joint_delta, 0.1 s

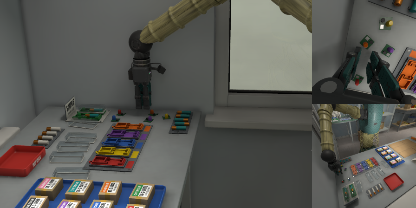R joints 121 45 16 70 -45 -56 -14, 823 -633 47, 0 0 -100, -17 99 0, 24. Torso joints 510. Base. Camera 189 883 655, 34 -87 -35, -94 -35 -4

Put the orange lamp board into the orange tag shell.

R496501501495502498495500 B500500500
